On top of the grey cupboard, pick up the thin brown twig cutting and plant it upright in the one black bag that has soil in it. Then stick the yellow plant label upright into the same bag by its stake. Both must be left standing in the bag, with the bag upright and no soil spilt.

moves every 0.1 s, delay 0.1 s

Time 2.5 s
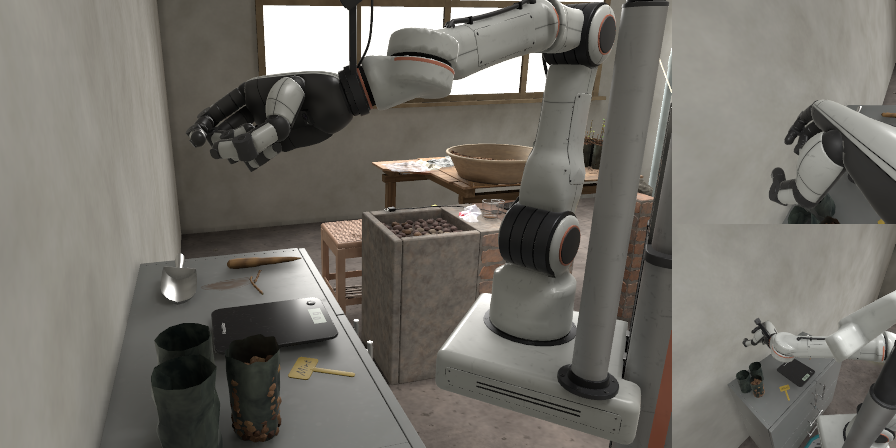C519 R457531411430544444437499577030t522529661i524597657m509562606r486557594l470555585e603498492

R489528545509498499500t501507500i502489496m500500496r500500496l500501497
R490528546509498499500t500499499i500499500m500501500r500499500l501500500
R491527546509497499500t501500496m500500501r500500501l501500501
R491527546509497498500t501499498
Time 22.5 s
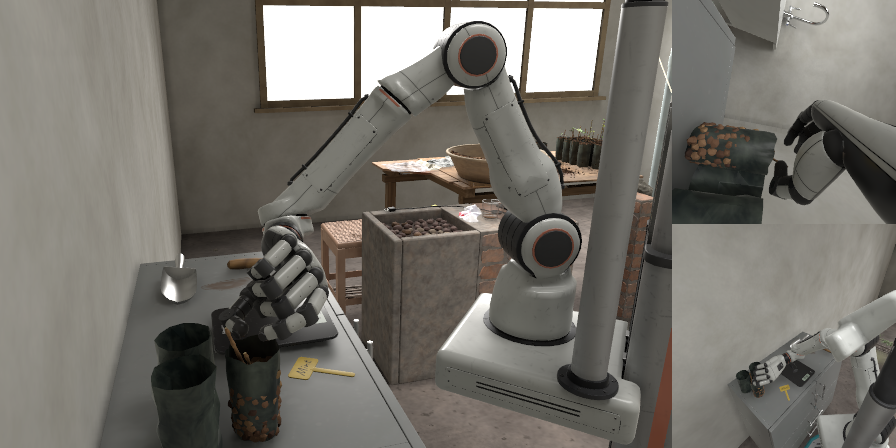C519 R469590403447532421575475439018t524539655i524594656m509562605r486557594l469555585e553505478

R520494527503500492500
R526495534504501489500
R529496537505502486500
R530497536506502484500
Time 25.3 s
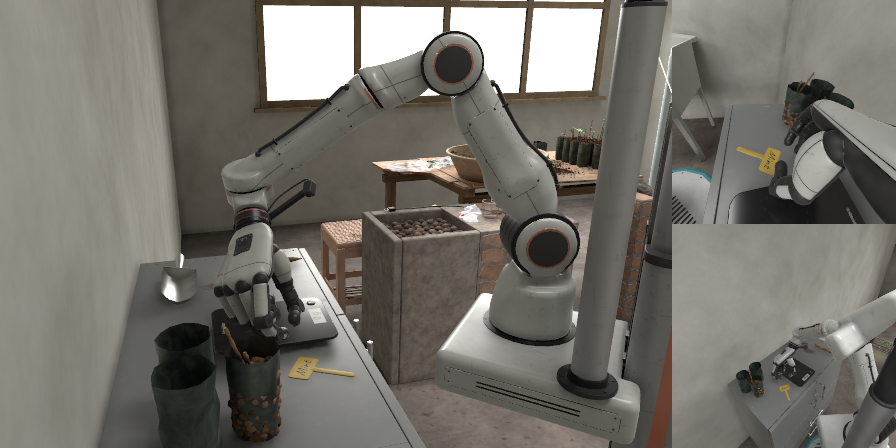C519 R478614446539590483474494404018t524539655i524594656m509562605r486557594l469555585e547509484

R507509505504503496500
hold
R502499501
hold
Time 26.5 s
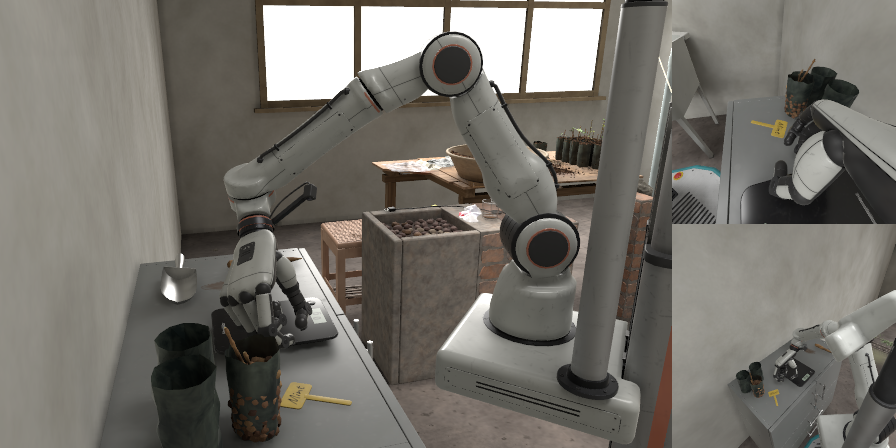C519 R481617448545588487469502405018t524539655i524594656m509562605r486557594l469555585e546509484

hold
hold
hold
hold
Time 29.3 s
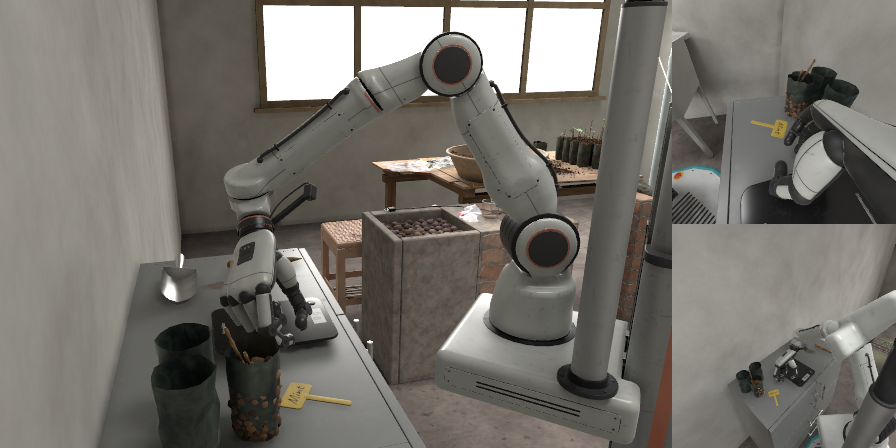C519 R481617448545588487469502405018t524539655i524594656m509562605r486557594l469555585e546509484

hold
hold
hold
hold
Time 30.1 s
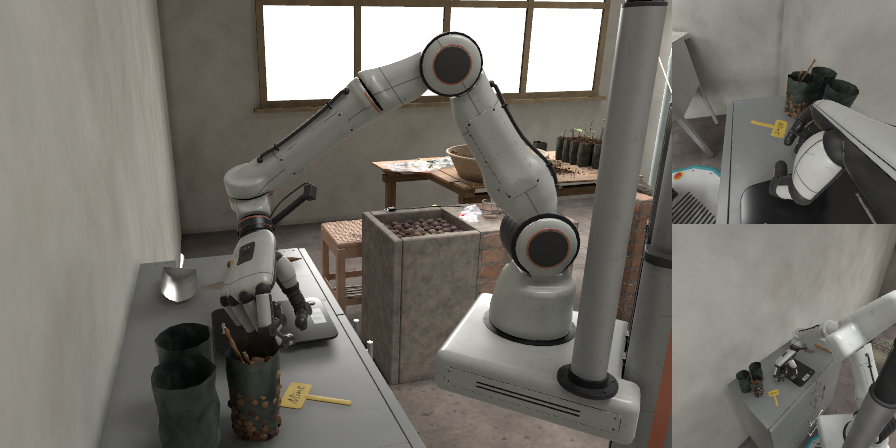C519 R481617448545588487469502405018t524539655i524594656m509562605r486557594l469556585e546509484

R505500490500499500500t500505500i500495500
R510501479
R512503473500498500500
R512503473t500502500i500496500
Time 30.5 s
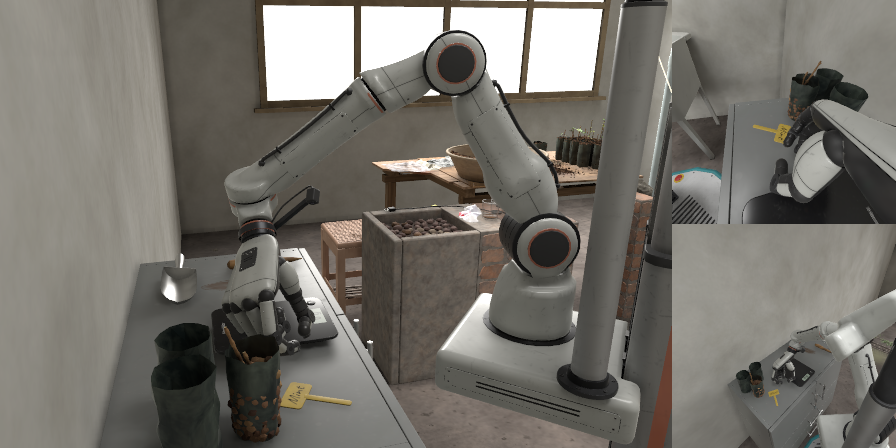C519 R483618442545588488470502405012t524543655i525591656m509562605r486557594l469555585e547509483

R512504472499498500500
R512505473499498500500t500502500i500498500
R510508475500498500500t500499499i500498499r500500499l501500499
R509509479499498501500t501502498i501496498m500500497r500501497l501500497
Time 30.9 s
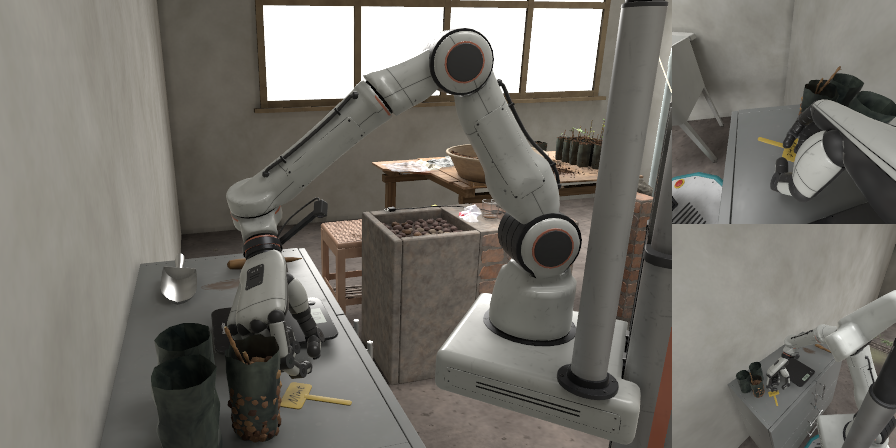C519 R488621430546588489474502403009t524545655i525588657m509562605r486557594l469556585e548508478

R506510485499498501500t500499500i500499500m500500501r500501500l501500500
R503510491499498500500t500502500i500498500m500500499r500500499l500500499
R502506496t500500501i500501501m500500502r500500502l500500502
Ri500501500l500500501
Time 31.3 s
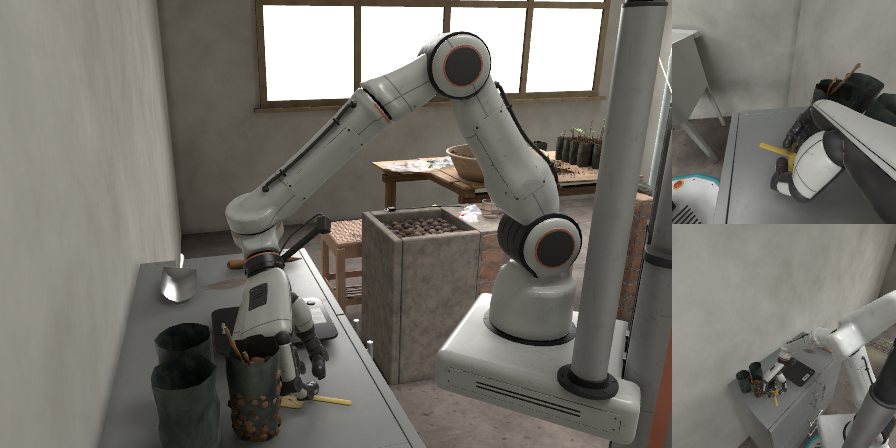C519 R490625424547588491477502403008t524545654i525587656m509562604r486557593l470556584e546509475

R501499501
hold
hold
hold
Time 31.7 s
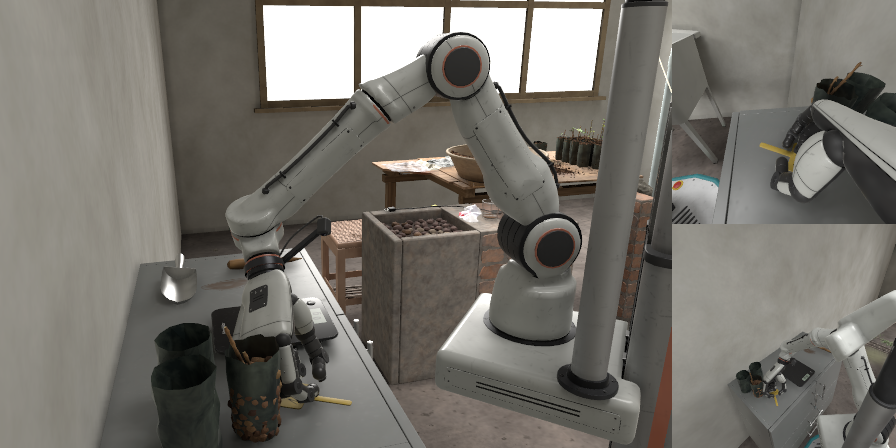C519 R490626424546588490477501403008t524545654i525588656m509562605r486557594l470556585e546510475

hold
hold
hold
hold
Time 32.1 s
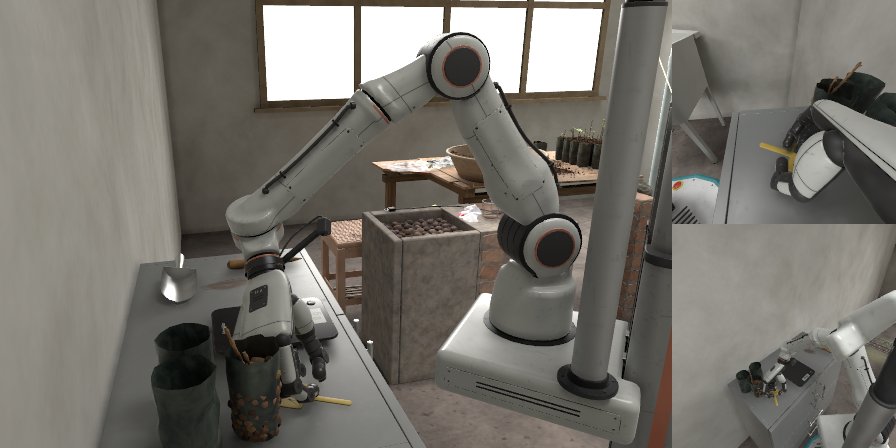C519 R490626424546588490477501403008t524545654i525588656m509562605r486557594l470556585e546510475

hold
R501499500501500503500t500498500i499502500
R500500498501501506500
R500500497501501507500
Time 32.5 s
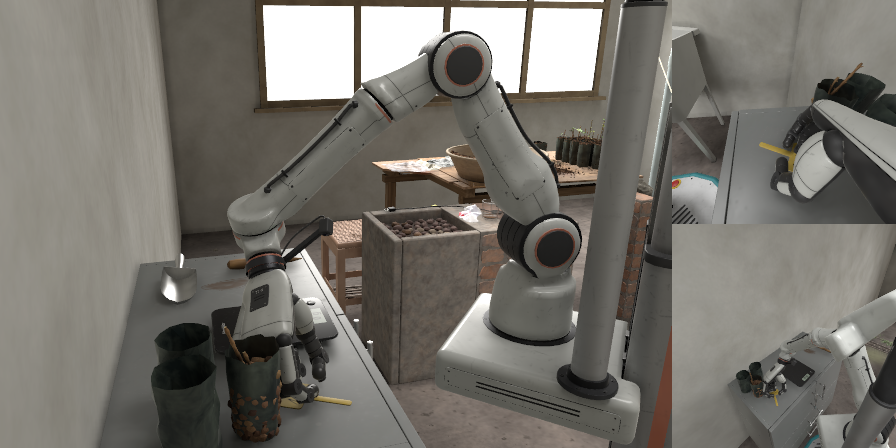C519 R490626423544589491477501403009t524545654i525589656m509562605r486557594l470556585e547509475

R500500497502501507500
R501500498502501507500
R501499499501500506500
R501499499501500503500
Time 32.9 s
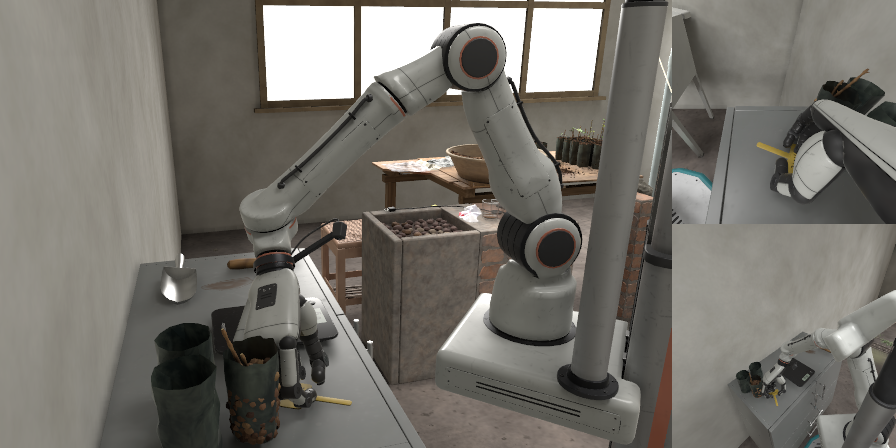C519 R489626422535594492475501403011t524544654i525590657m509562605r486557594l470556585e552506475

hold
hold
hold
hold
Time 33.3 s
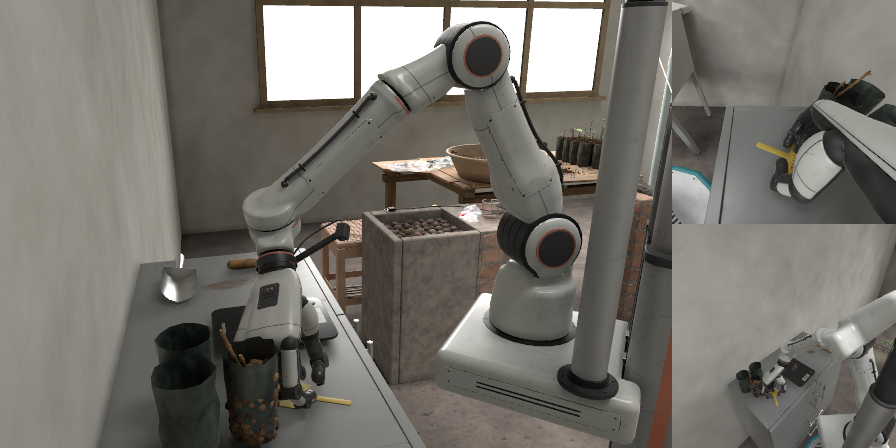C519 R489626422533594493475501403011t524544654i525590657m509562605r486557594l470556585e553506475

R501500501
R501502501
R501503501
R501503500
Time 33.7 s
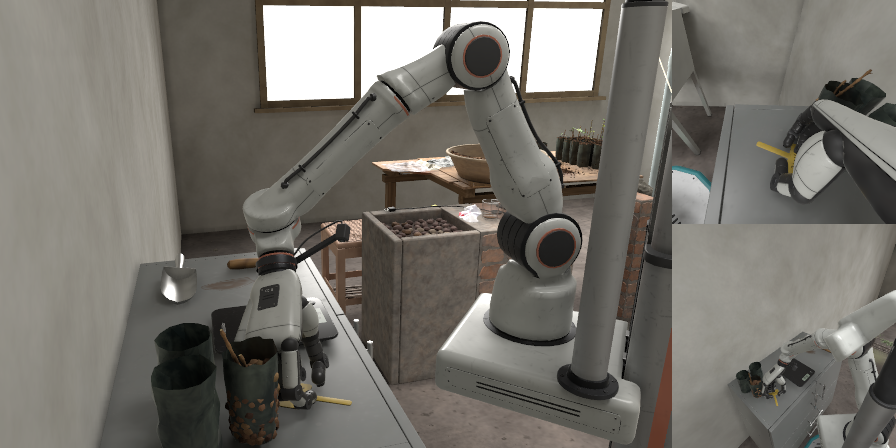C519 R489627422533594493475501403011t524544654i525590657m509562605r486557594l470556585e553506475

R501504500
R501504500
R500504501
R501499501
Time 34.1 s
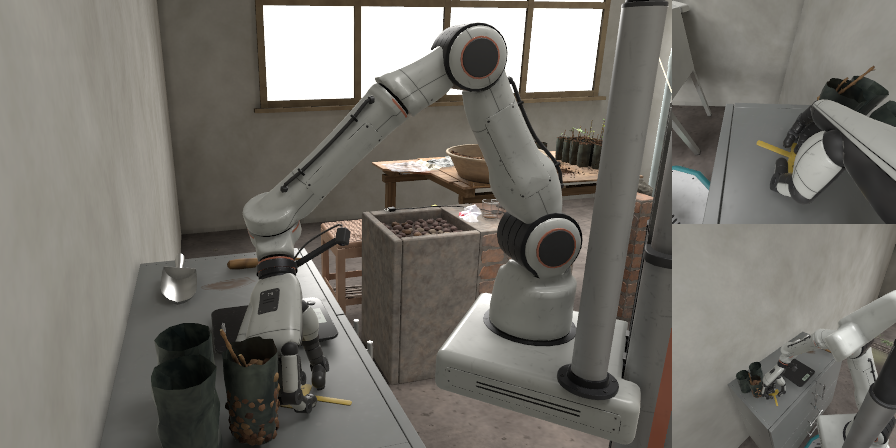C519 R489629422533594493475501403011t525544654i525589656m509562605r486557594l470556585e552506474

hold
hold
hold
hold
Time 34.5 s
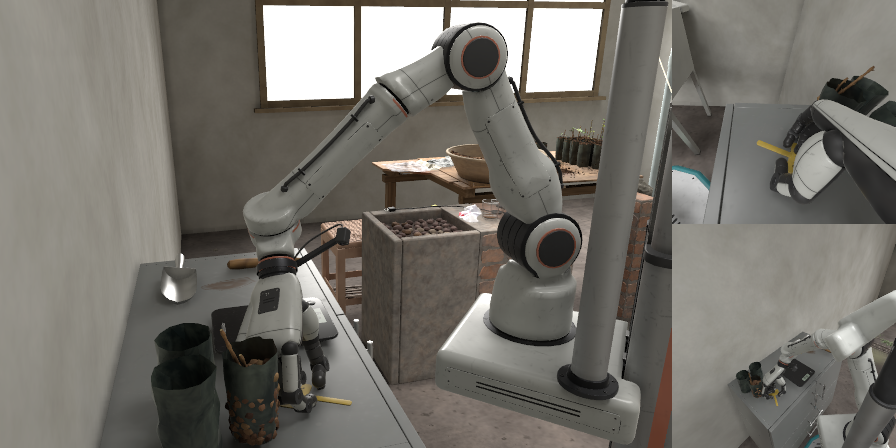C519 R489628422533594493475501403011t525544654i525590656m509562605r486557594l470556585e552506475

hold
R500501501
R500502501i500500501
hold
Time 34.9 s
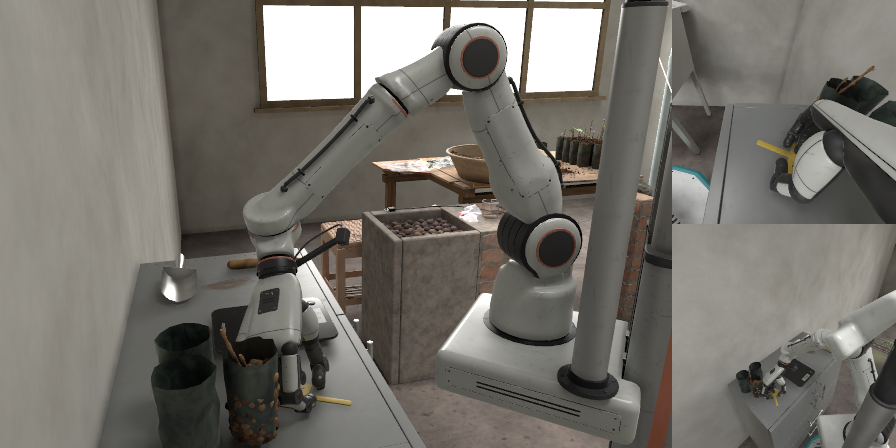C519 R489629422533594493475501403011t525544654i525589656m509562605r486557594l470556585e552506475

hold
hold
Rt499504501i500497501
Ri500496501
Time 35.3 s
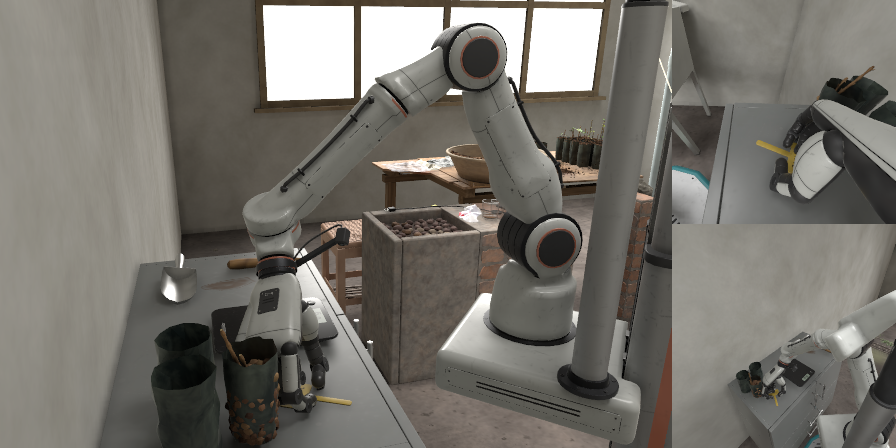C519 R489629422533594493475501403011t525544654i525589656m509562605r486557594l470556585e552506475

R501501501t499504500i500496500
Rt500503500i500495500
Ri501495500
R502500500t500502500
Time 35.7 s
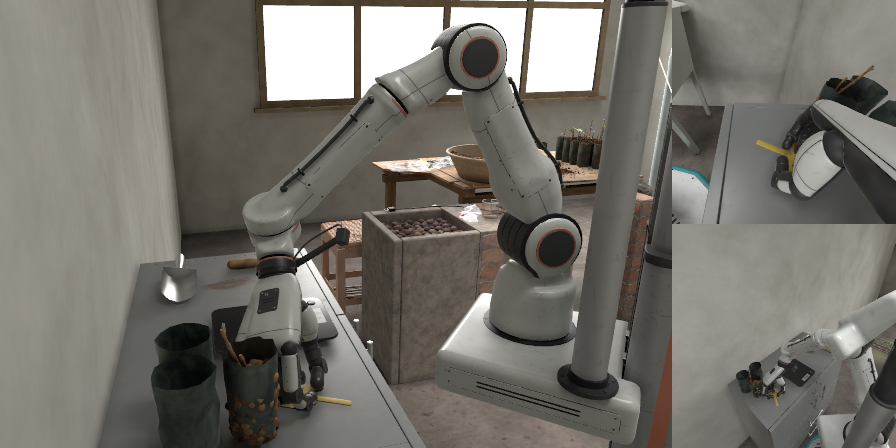C519 R489629422533594493475501403003t525548654i525584656m509562605r486557594l470556585e552506475

Rt500503500i501496500
R501500500t500503500i500495500
Rt500503500
R501501501t500503500i500496500
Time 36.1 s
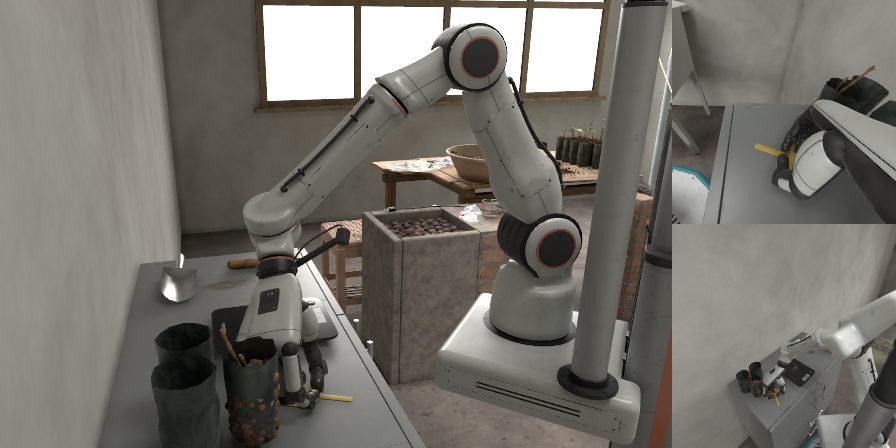C519 R489629422533594493475501403000t525551654i526578656m509562605r486557594l470556585e552506475

R501501501t499500500i500499500
Rt500502499i501497498m500500498r500500497l501500498
Rt500503498i501496497m500500495r500500496l501501496
Rr500500496
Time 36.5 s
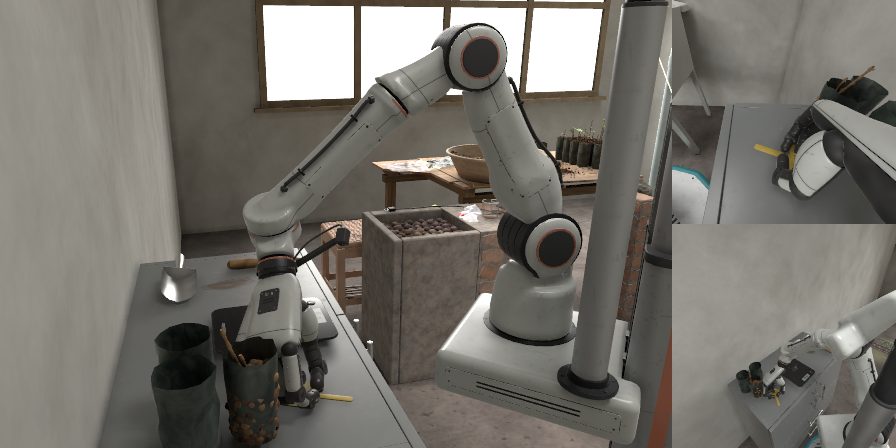C519 R489629422533594493475501403000t525551654i527578657m509562604r486557592l470556584e552506475

R501500501t500504499i500495498m500500495r500500496l501501496
Rm500500496r500500496l501501497
Rm500500496r500501496l501501497
Rm500500496r500501496l500501497
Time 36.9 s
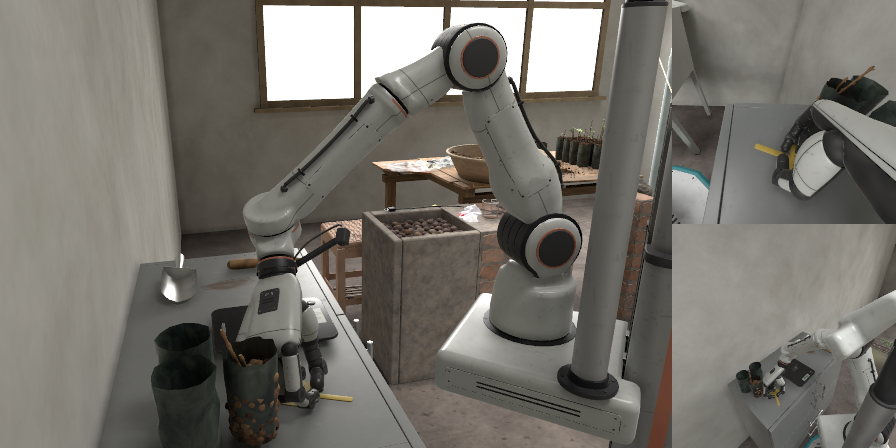C519 R489629422533594493475501403000t525551654i526578657m509562598r486557587l470557579e552506475

Rm500500496r500501496l500500497
Rm500500496r500501496l500500497
Rm500500496r500501496l500501497
hold
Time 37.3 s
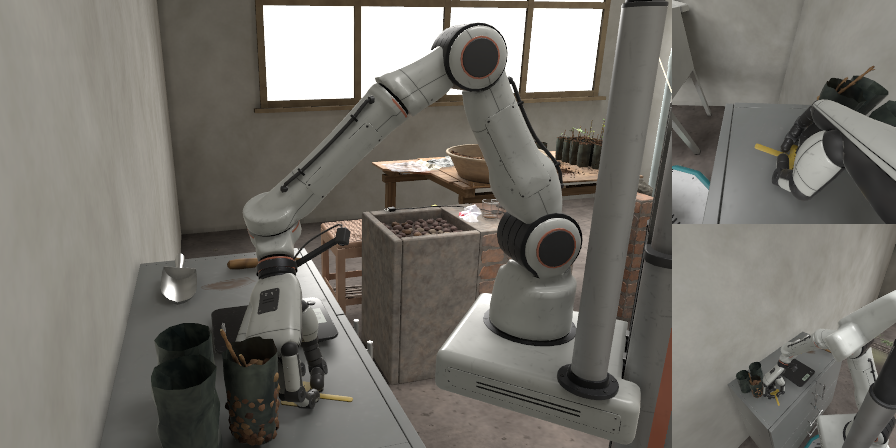C519 R489629422533594493475501403000t525551654i526578657m509562592r486558583l470558575e552506475

Rm500502498r499502498l500501498
hold
hold
hold
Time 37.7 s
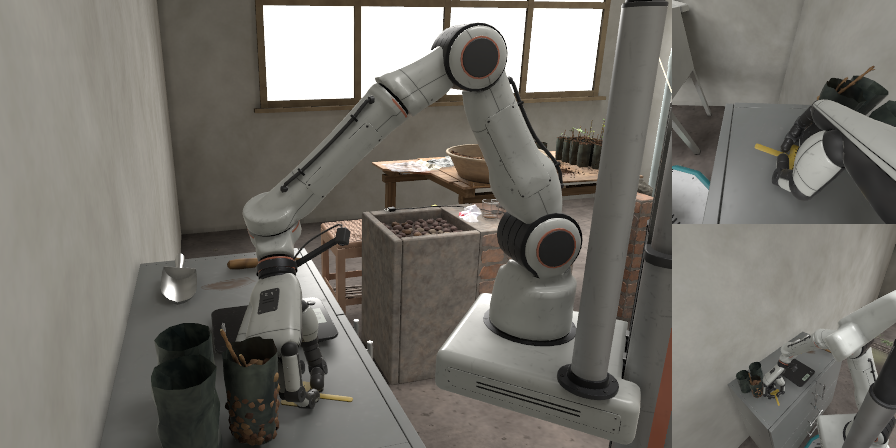C519 R489629422533594493475501403000t525551654i526578657m509563590r486560580l469559573e552506475

hold
hold
hold
hold
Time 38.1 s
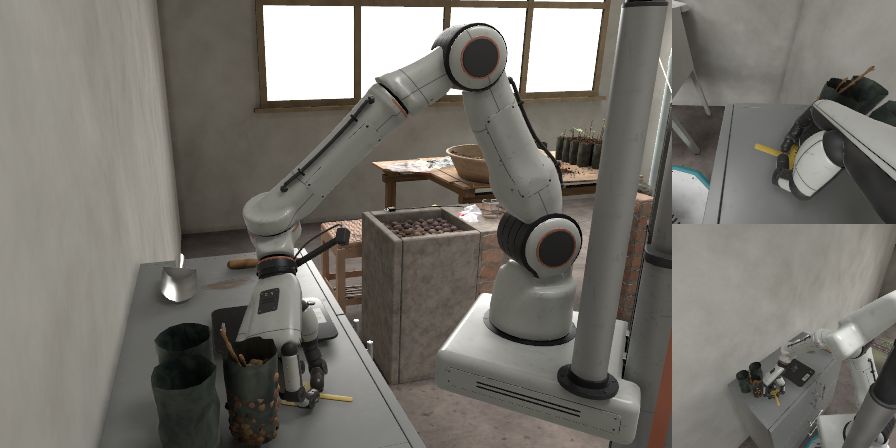C519 R489629422533594493475501403000t525551654i526578657m509564590r486560580l469559573e552506475

hold
hold
hold
hold
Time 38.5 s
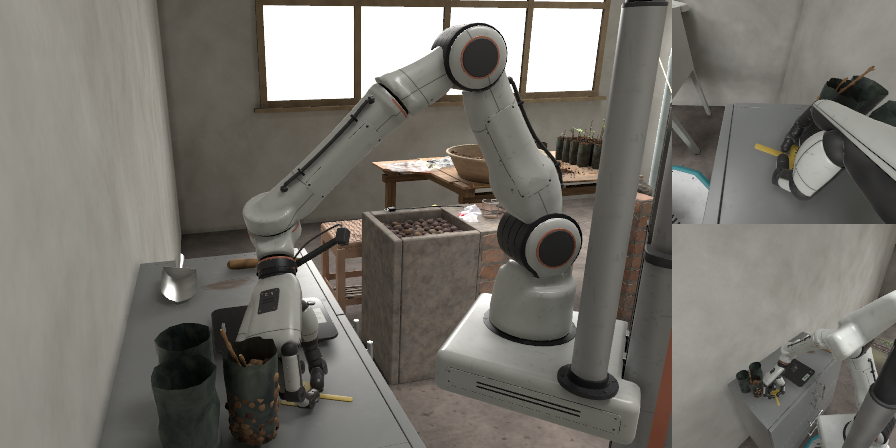C519 R489629422533594493475501403000t525551654i526578657m509564590r486560580l469559573e552506475

hold
hold
hold
hold
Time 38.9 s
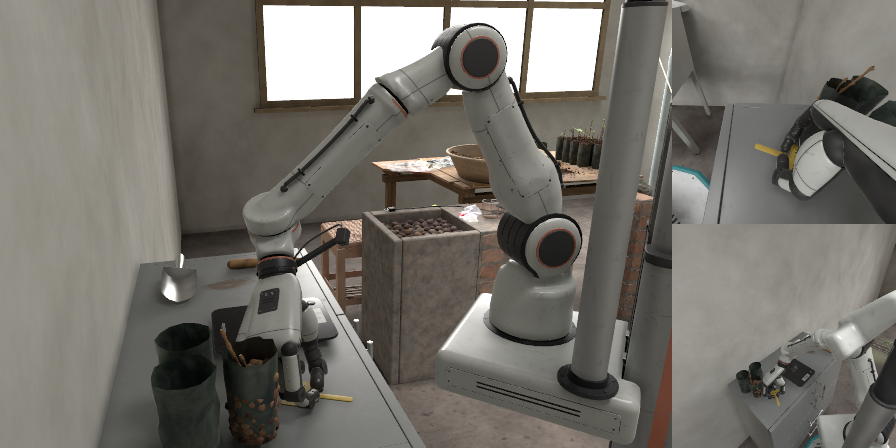C519 R489629422533594493475501403000t525551654i526578657m509564590r486560580l469559573e552506475

hold
hold
hold
hold
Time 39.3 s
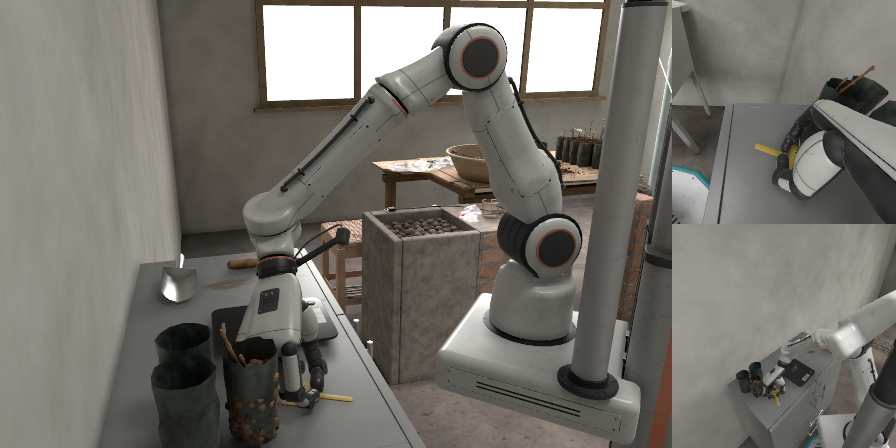C519 R489629422533594493475501403000t525551654i526578657m509564590r486560580l469559573e552506475

hold
hold
hold
hold
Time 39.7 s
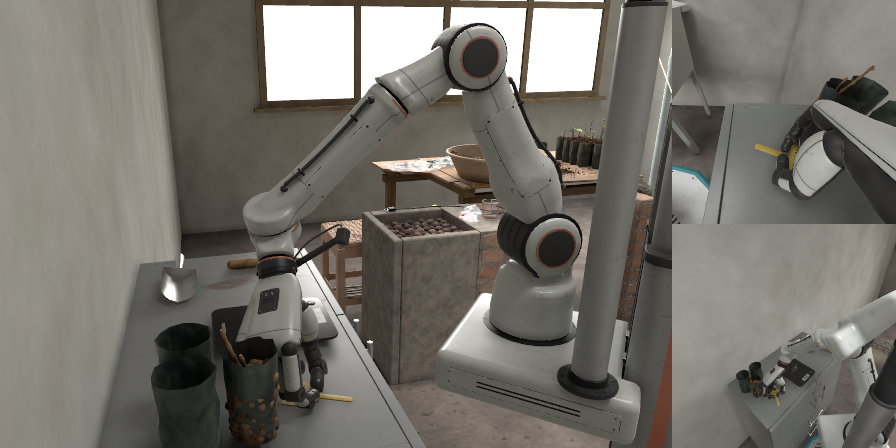C519 R489629422533594493475501403000t525551654i526578657m509564590r486560580l469559573e552506475

hold
hold
hold
hold
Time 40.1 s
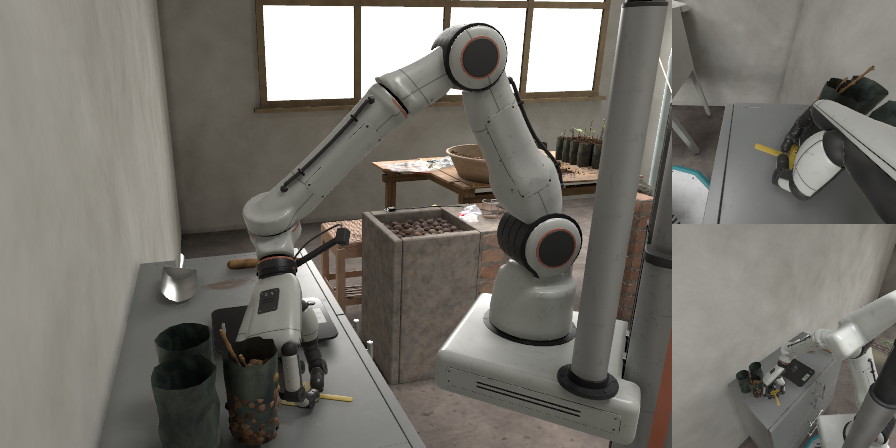C519 R489629422533594493475501403000t525551654i526578657m509564590r486560580l469559573e552506475

hold
hold
hold
hold
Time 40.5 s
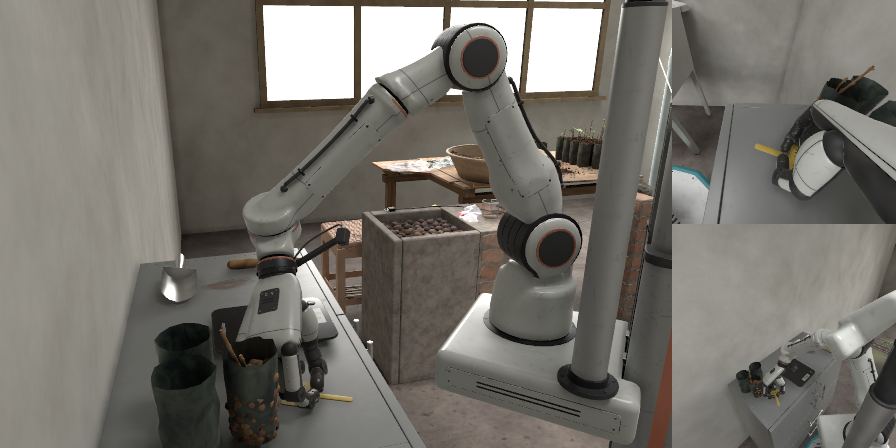C519 R489629422533594493475501403000t525551654i526578657m509564590r486560580l469559573e552506475

hold
hold
hold
hold
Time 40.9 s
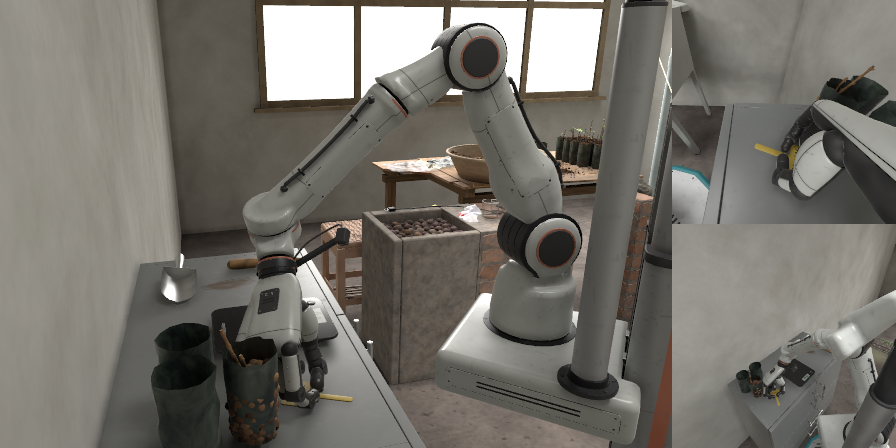C519 R489629422533594493475501403000t525551654i526578657m509564590r486560580l469559573e552506475

hold
hold
hold
hold
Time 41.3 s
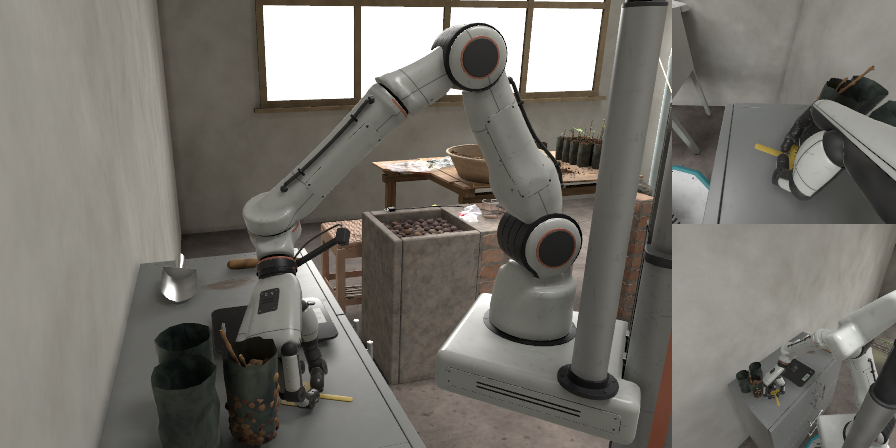C519 R489629422533594493475501403000t525551654i526578657m509564590r486560580l469559573e552506475

hold
hold
hold
hold
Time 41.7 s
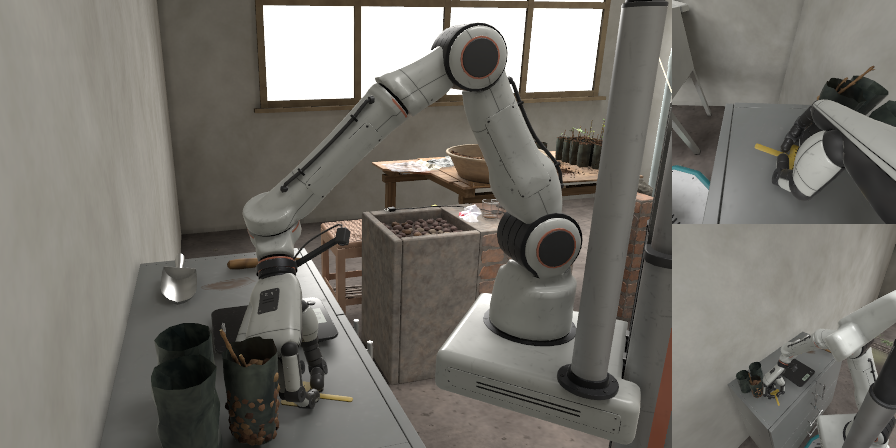C519 R489629422533594493475501403000t525551654i526578657m509564590r486560580l469559573e552506475

hold
hold
hold
hold
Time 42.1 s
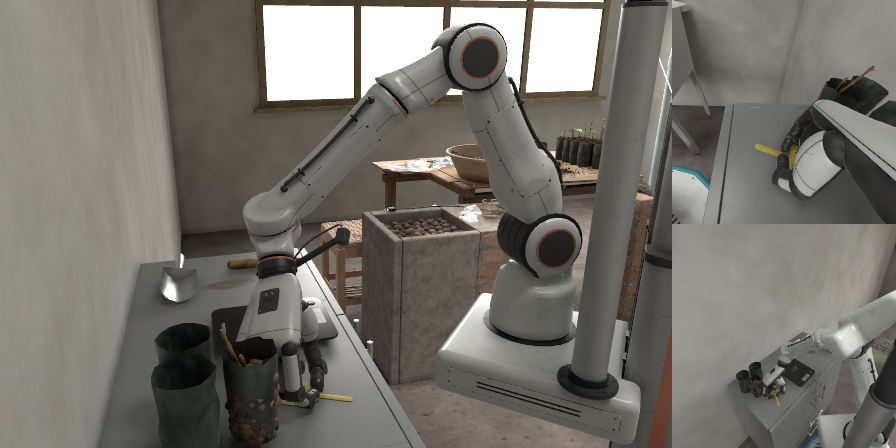C519 R489629422533594493475501403000t525551654i526578657m509564590r486560580l469559573e552506475

hold
hold
hold
hold
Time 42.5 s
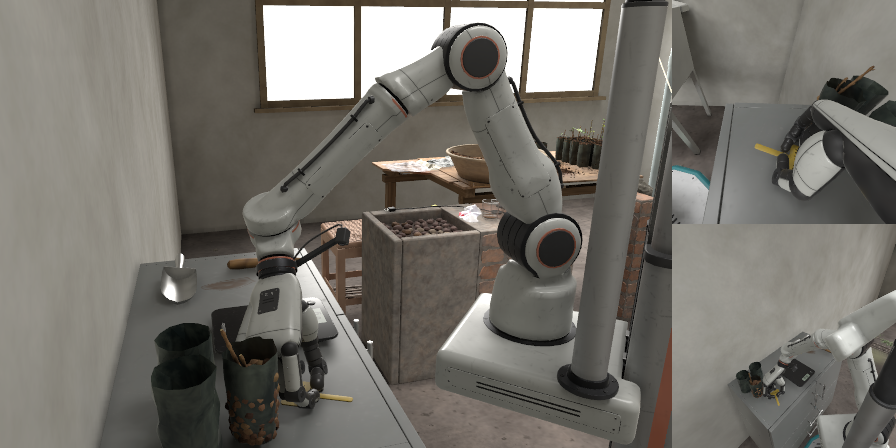C519 R489629422533594493475501403000t525551654i526578657m509564590r486560580l469559573e552506475

hold
hold
hold
R501497503
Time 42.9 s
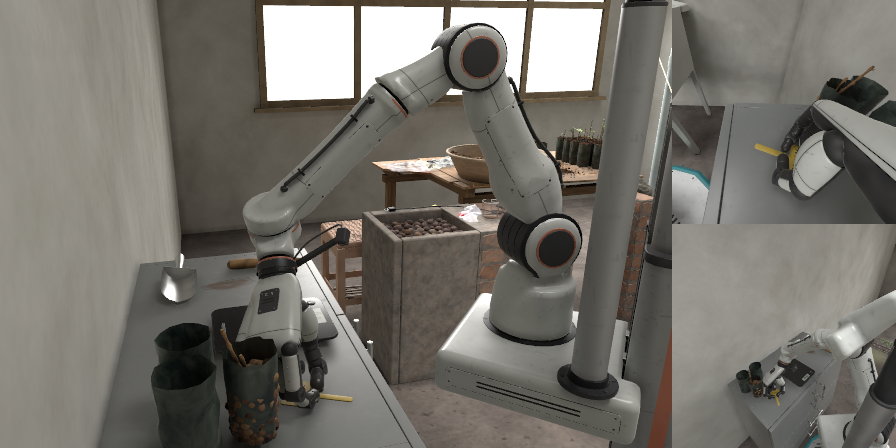C519 R489629422533594493475501403000t525551654i526578657m509564590r486560580l469559573e552506475

R502494505
R503492506t500504498i501496498r500501499
R503490506499500501500t500503499i501498499m500500501r500500501l501500501
R505488507498498502500m500499504r500499503l501499503
